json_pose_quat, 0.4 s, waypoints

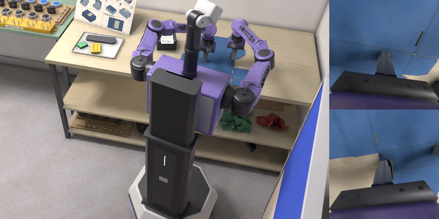R 626 -65 804, 0 0 -100, -24 97 0, 0. L 588 90 755, 0 0 -100, -24 97 0, 0. Base. Camera -1126 -387 2081, 65 27 -71, 42 -90 4
{"right": {"position": [0.626, -0.065, 0.804], "rotation": [0.001, -0.119, 0.993, -0.001], "gripper": 0.000}, "left": {"position": [0.588, 0.090, 0.755], "rotation": [0.001, -0.122, 0.993, 0.002], "gripper": 0.000}, "base": [0.000, 0.000, 0.000]}

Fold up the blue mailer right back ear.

{"right": {"position": [0.620, -0.036, 0.764], "rotation": [0.000, -0.120, 0.993, 0.000]}, "left": {"position": [0.579, 0.127, 0.771], "rotation": [-0.001, -0.121, 0.993, 0.003]}}
